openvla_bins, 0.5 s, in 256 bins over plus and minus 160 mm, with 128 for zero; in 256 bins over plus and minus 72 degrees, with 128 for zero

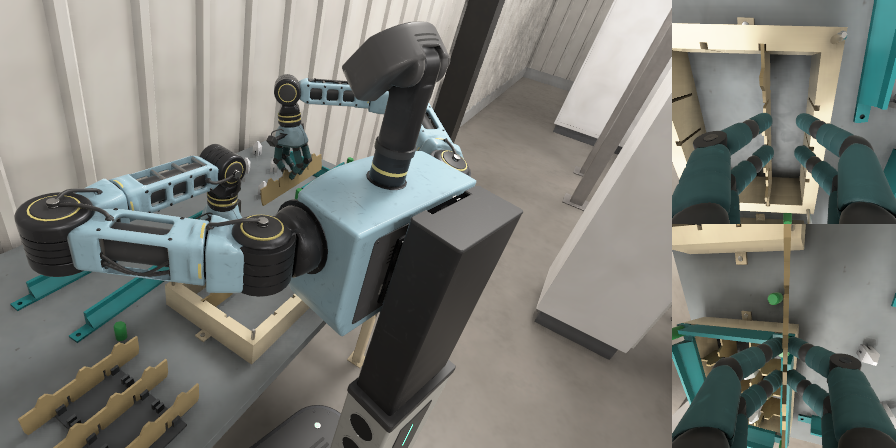R -116 -142 1197, 2 87 50, -86 -23 45, 0, tips 19 -6 131, 19 9 131, -19 8 131, -19 -7 130. L -247 68 955, -14 81 57, -85 -40 35, 21, tips 19 19 131, 19 -19 131, -19 -18 132, -19 19 131. Base. Camera 760, 17 -80 -57

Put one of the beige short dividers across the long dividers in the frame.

123 182 52 132 125 134 0 128 128 128 128 128 128 128 128 128 128 128 128 64 154 70 129 128 129 50 128 128 128 128 128 128 128 128 128 128 128 128 128 128 128
